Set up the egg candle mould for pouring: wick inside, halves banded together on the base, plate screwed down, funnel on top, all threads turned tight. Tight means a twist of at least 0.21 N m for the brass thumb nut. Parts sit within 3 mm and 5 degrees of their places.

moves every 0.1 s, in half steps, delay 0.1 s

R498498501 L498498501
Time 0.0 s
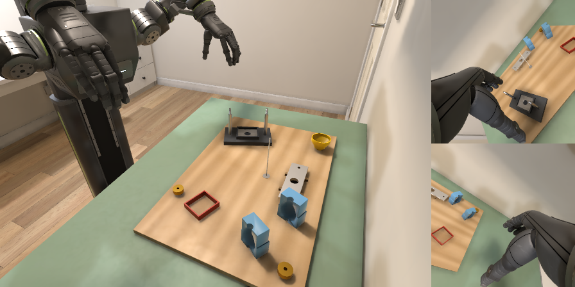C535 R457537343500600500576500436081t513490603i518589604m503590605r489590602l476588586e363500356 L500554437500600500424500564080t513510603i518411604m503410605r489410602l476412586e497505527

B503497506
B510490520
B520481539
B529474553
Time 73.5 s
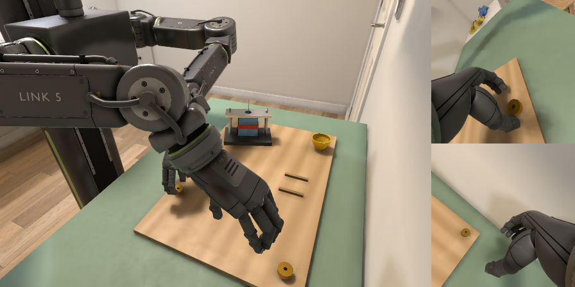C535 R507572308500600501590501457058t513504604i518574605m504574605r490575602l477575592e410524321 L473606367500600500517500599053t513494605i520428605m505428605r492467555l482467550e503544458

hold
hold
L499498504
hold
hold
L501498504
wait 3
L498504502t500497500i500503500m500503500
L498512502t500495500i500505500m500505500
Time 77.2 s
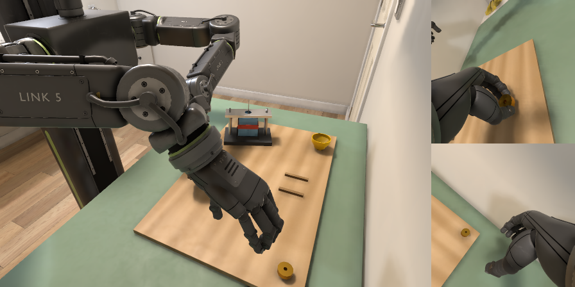C535 R507572308500600501590501457058t513504604i518574605m504574605r490575602l477575592e410524321 L486605376500600500491499600018t514475604i520445605m504444604r492466550l482467545e506543469

L626436591500422500500t501473488i499513495e507464589
L627436593502422500500t500474489m500514494l500499499
L627436593502422500500t501475490i498512496r500499499
L627436593502422500500t501476490i498511496
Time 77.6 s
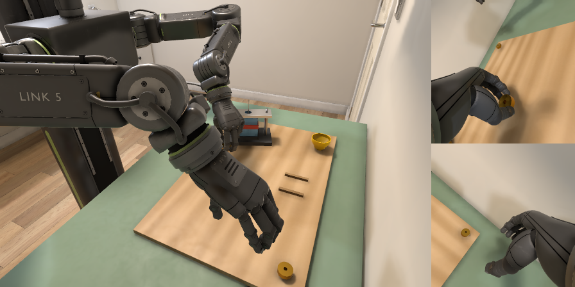C535 R507572308500600501590501457058t513504604i518574605m504574605r490575602l477575592e410524321 L506595391499600500450500587018t513475604i521446605m505443605r492466548l482466544e508537485

L625438598502424498500m500513494e493470561
L619442605502428498500e490472559
L601454615502440498500e487478570
L570472624500460500500t503474489i498512496m499515494r499499499e481494590
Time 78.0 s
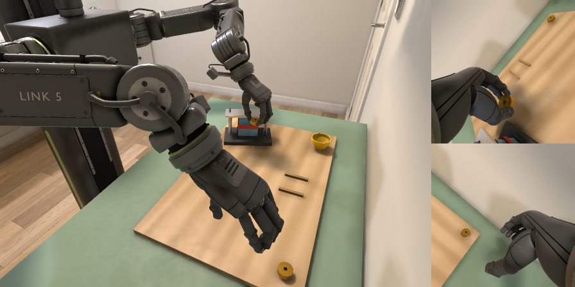C535 R507572308500600501590501457058t513504604i518574605m504574605r490575602l477575592e410524321 L526585406499600500419499558018t512475604i520446604m506443605r492465547l482465543e507532496

L541490614500478500500e479504584
L518506584e483508563
L506514548502496500500
L502514520
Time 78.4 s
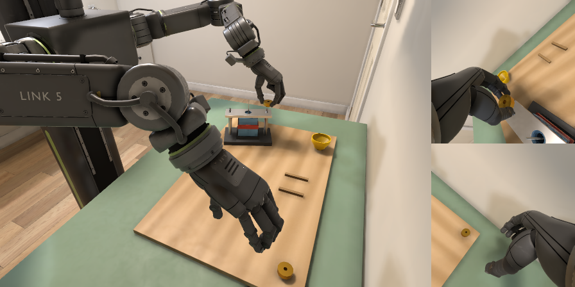C535 R507572308500600501590501457058t513504604i518574605m504574605r490575602l477575592e410524321 L536582424499600499410499543018t512475604i521446604m505443605r491464547l482465543e504532510

L499512506
hold
hold
hold
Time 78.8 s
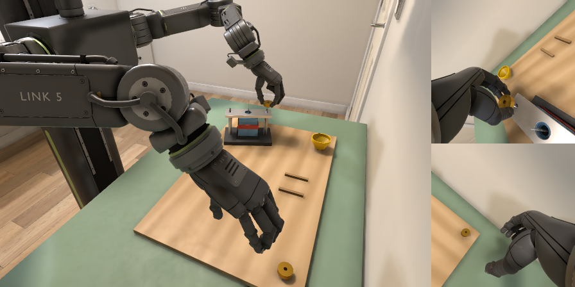C535 R507572308500600501590501457058t513504604i518574605m504574605r490575602l477575592e410524321 L536585426499600500409499542018t512475604i521446604m505443605r491464547l482465543e503533512

hold
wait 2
Lt505474489
L498498500
hold
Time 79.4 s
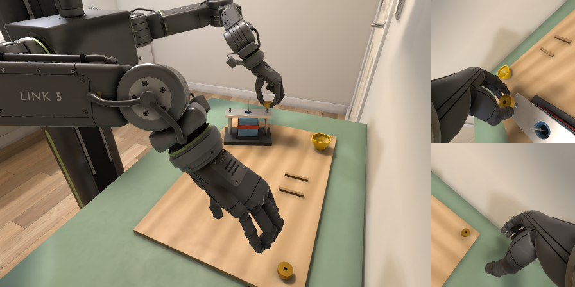C535 R507572308500600501590501457058t513504604i518574605m504574605r490575602l477575592e410524321 L536585426499600500409499542018t513475604i521446605m505443605r491464547l482465543e503533512

hold
L498498498498500498500
L497500497
L498502498
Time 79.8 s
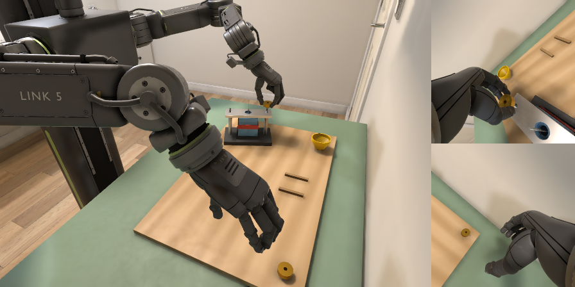C535 R507572308500600501590501457058t513504604i518574605m504574605r490575602l477575592e410524321 L536585426499600500409500542018t514476604i521445605m505444605r491464547l482465543e503533511

L498506498t501474490m500513495
L498510500
L498512500
L498512502
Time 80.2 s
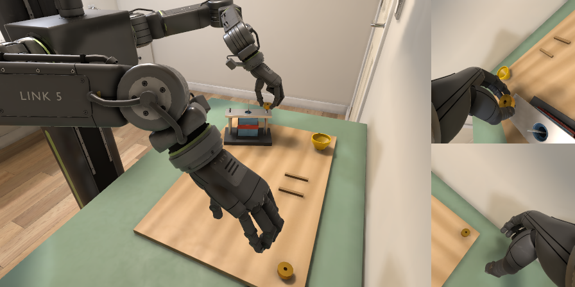C535 R507572308500600501590501457058t513504604i518574605m504574605r490575602l477575592e410524321 L536586426500600499409500542018t513476604i521446605m506444605r491464547l482465543e504533511

L498512502
L498510500t503475490i497511496
L498510500
Lt503476491m499512495
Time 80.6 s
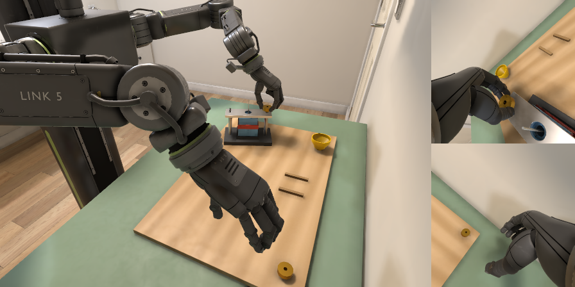C535 R507572308500600501590501457058t513504604i518574605m504574605r490575602l477575592e410524321 L536588426500600499409500542018t512476604i520446604m506444605r491464547l482465543e504534511

hold
L500504500498506500500t503475490
L500504502498516500500m500513494
L500504502500536500500t504474489
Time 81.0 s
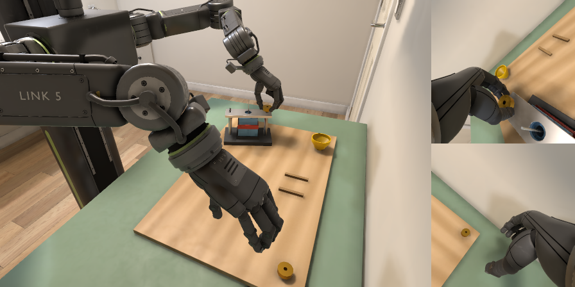C535 R507572308500600501590500457058t513504604i518574605m504574605r490575602l477575592e410524321 L536588426500600499410500544018t512476604i519446604m505444605r491464547l482465543e504535511

L498504502500554500500t504473488i499512496
L498504500500570500500t503472488i499513496m499513495
L498504500500580500500t502471487
L498502500500582500500i498514495m499514494e495504513
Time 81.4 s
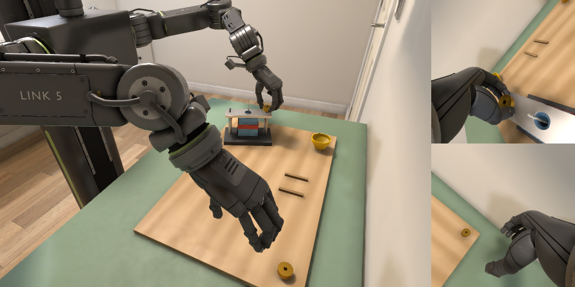C535 R507572308500600501590501457058t513504604i518574605m504574605r490575602l477575592e411524321 L536588426499600499427500568018t514476604i520446604m505444605r491464547l482465543e502536515

L500502500498576500500
L500502500498560500500i498513495
L500502500498542500500
L500502500498524498500
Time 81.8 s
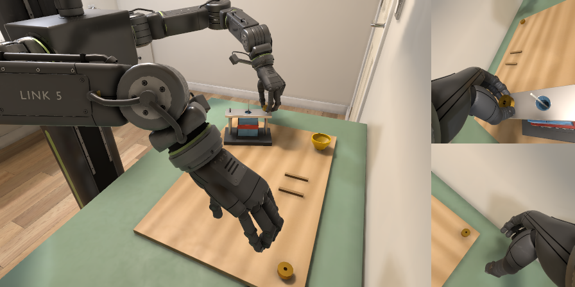C535 R507572308500600501590500457058t513504604i518574605m504574605r490575602l477575592e411524321 L536588426499600500459500591018t514476604i520446604m504444604r491464547l482465543e501536517

hold
hold
L498502500500502500500t501472488m501513495
hold
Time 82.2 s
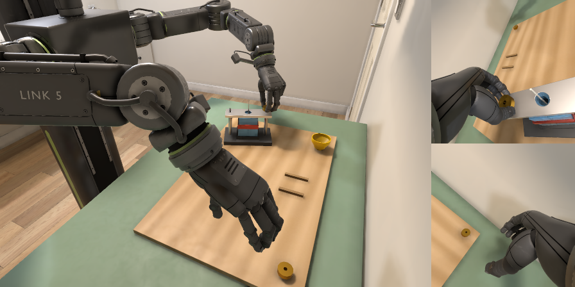C535 R507572308500600501590500457058t513504604i518574605m504574605r490575602l477575592e411524321 L536588426500600499465501594018t514476604i520446604m504445604r491464547l482465543e501537517

hold
hold
Ri500501500
Rt500497500i500505500m500503500r500494499l500501500
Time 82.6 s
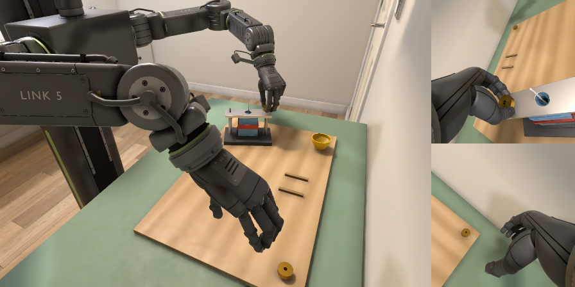C535 R507572308500600501590501457058t513504604i518574605m504574605r490575602l477575592e411524321 L536588426499600499466501594018t513476604i520446604m506444605r491464547l482465543e501537517

Rt500491500i501510500m501508500r500476492l502485501
Rt500488499i502512499m501512500r501461472l505463491
Rt500489499i502507500m501512500r502467460l505458469
Ri501505499m501508500r501484465l503475459
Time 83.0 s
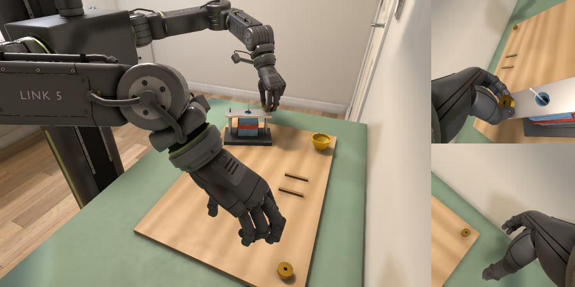C535 R507572308500600501590501457078t513494604i519586605m504584605r490542585l481548589e410524321 L536588426499600499466501594018t513476604i520446604m506444605r491464547l482465543e501537518

Rr501496482l500493470
Rl500502489
Rr500500498l501500498
R502506502498502498500t500505501i500492501m500494500r500501497l500501497 Lt500485495i499506498m499507498
R509516504498504498500t500510501i500486501m500489500 L498500500t500501500i500501500m500501500
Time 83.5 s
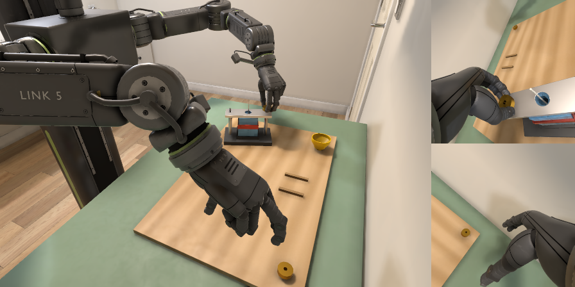C535 R507572308500600501590501457081t513490603i520589604m505590605r492533558l482532553e410524321 L536588426499600499466501594018t513476604i520446604m506444605r491464547l482465543e501537518

R522540508497508497500t500512501i500487501m500488500r500500498 Li500499500m500499500
R537566512497514495500t500512500i500489500m500488500 Lt500501500i500498500m501498500
R553594517494520491500t500511500i500489500m500488500 L498494502t500501500i500498500m500498500
R566616522492524490500t499512500i500491500m500488500 L501484504t500502500i500497500m500497500
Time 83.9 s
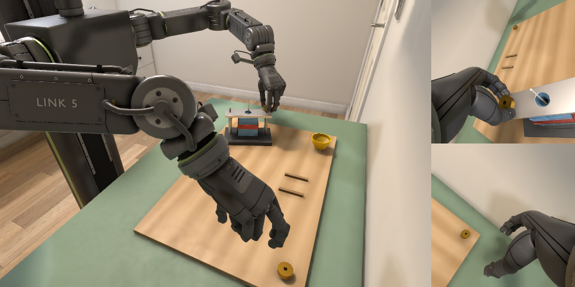C535 R510577309501600500588499453061t513502605i520574606m505577605r491534556l482533550e414526322 L536588426499600499466501594022t513478604i520444604m506442605r491464547l482465543e501537517

R571624524491526488500t500511499i500496499m500495499r500500499e586554539 L510468510t500508500i500493501m500494500r500501503l500501502
R571620524491526488500t500501500i500498500m500499500r501500500e592560548 L523450520t500506500i500493501m500495500l501502503
R558600520494522489500t500499500i500499500m500499500r500500501e575556545 L533436530r500501506l501502505
R540572516494514491500t501513498i500491499m500491499r500500499l501500499e557544537 L541428536502500500500i500499500r500501504
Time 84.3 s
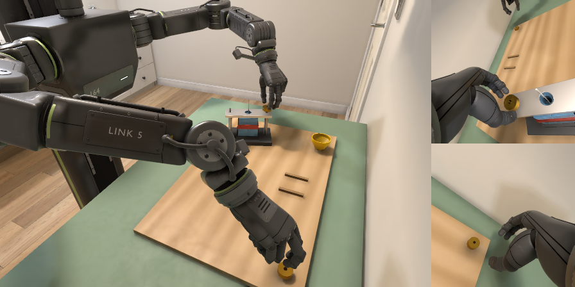C535 R522596312506600495581492441040t513514604i520565605m505567605r492534555l482533550e426534327 L538584427499600499466501594034t513484604i520438605m506437605r491465549l482466545e501536518

R523544511497508495500t500502500i500499500m500498500r499500500l501500500e536532525 L538436535r500500503l500500503
R512524508497504497500t500509499i500497499m500496499r500500499 L531450528r500500502
R505512503t499494501i500504501m500503501r500500501 L518468519l500500502
R502504502500502498500i500503500
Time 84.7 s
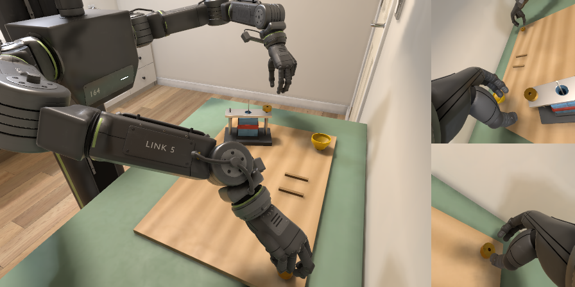C535 R527606314509599492576488436031t513518604i520562605m505563605r491534555l482533550e433540332 L544574433499600500466500594036t513485604i520437605m506436605r491465553l482467549e500533519

L503492503r500500501
hold
hold
Lr500501501
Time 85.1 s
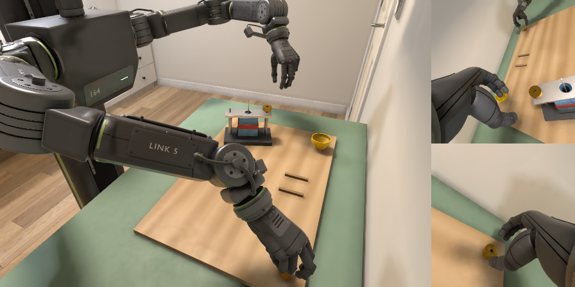C535 R528607314510599492576487436038t512514605i520565605m505565606r492534556l482533550e434540332 L545572434499600500466500594036t513485604i520437605m506436605r491466556l482467550e500533519

hold
hold
R496498499
hold
hold
R498500498
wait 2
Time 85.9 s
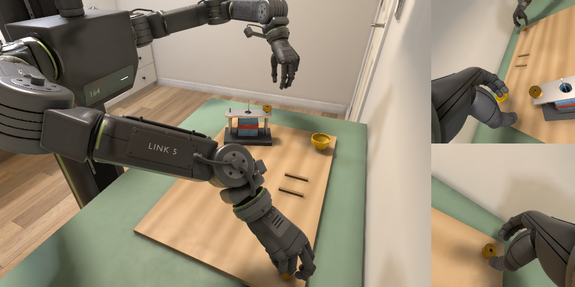C535 R528607313510599492576487436038t512514605i520565605m505565606r492534556l482533550e434540332 L545572434499600500466500594036t513485604i520437605m506436605r491466556l482467550e500533519

R496498501
R496498501
R496502501
R496510501
R497520503
R497528503
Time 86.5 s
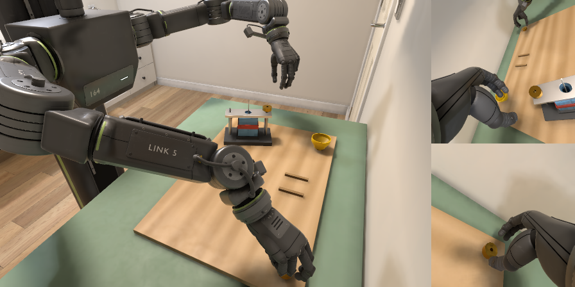C535 R528608313510599492576487436038t512514605i520565605m505565606r492534556l482533550e434541332 L545572434499600500466500594036t513485604i520437605m506436605r491466556l482467550e500533519

R498526502
R498520500
R498512500
R496508501
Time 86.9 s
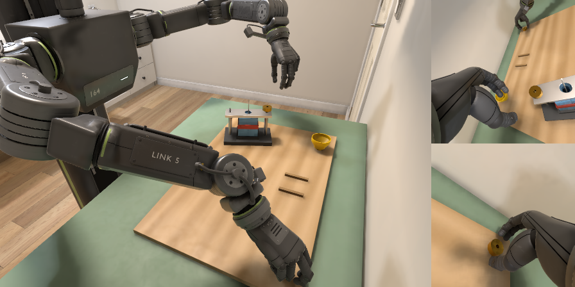C535 R528612314510599492576487436038t512514605i520565605m505565606r492534556l482533550e434543332 L545572434499600500466500594036t513485604i520437605m506436605r491466556l482467550e500533519

hold
hold
hold
Rt500504500i500498501m500497500
Rt500510500i500492501m500491500
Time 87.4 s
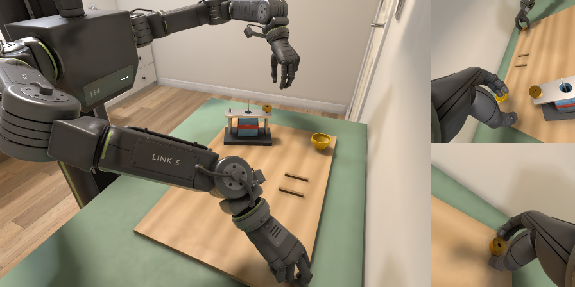C535 R528613314510599492576487436038t512514605i520565605m505565606r492534556l482533550e434544333 L545572434499600500466500594036t513485604i520437605m506436605r491466556l482467550e500533519

Rt500512500i500488500m500488500
Rt501512497i500494498m500494498r500500499l500500499
Rt503524491i499489496m500489495r500500498l500500498
Rt505534484i498484494m499486493r500500497
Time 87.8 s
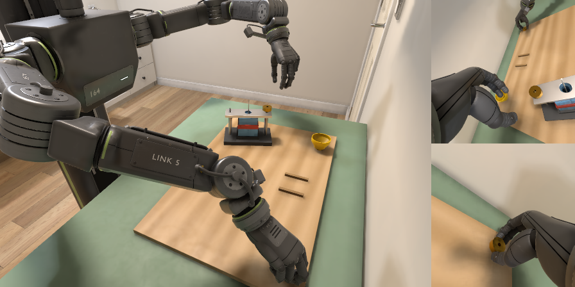C535 R528613314510599492576487436021t512523604i520557605m505556605r492534555l482533550e434544333 L545572434499600500466500594036t513485604i520437605m506436605r491466556l482467550e500533519

R498496502t503525490i498486496m499489495l501500498
R496490511500496500500t503525490i498484495m499488495r500500498l501500498
R493480524500488500500r500500498
R486466556500474500500m500489496r500500498l500500498
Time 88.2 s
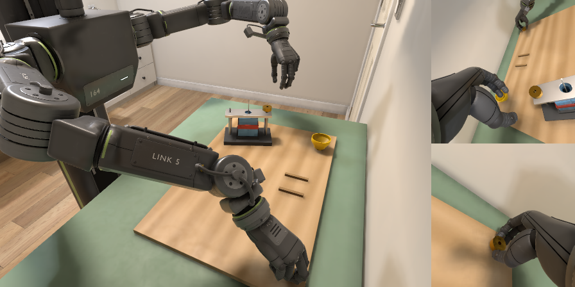C535 R528612314510599492576487437018t513525604i520557605m504554604r492533552l483533547e434544332 L545572434499600500466500594036t513485604i520437605m506436605r491466556l482467550e500533519

R480456588500460500500t502524490i498486496m501490496r500500498l500500498e471458480
R477446620500446500500e469450480
R472442637500436500500t503526489i497485495m500489495r500500498l500500498
R471442648500432500500t504527488i497484495m499488495r500501498l500501498
